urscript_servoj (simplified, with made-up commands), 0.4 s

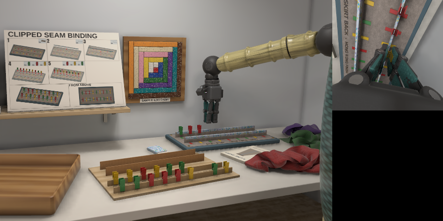R joints 100 23 62 59 111 75 -54, 976 -192 873, 0 0 -100, 99 -10 0, 11. Torso joints 603. Base. Camera -306 699 1200, 87 -46 -19, -46 -89 2
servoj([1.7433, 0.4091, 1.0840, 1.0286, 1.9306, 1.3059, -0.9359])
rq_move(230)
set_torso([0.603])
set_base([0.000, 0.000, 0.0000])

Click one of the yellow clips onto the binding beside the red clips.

servoj([1.7393, 0.4040, 1.0840, 1.0191, 1.9289, 1.3037, -0.9397])
rq_move(255)
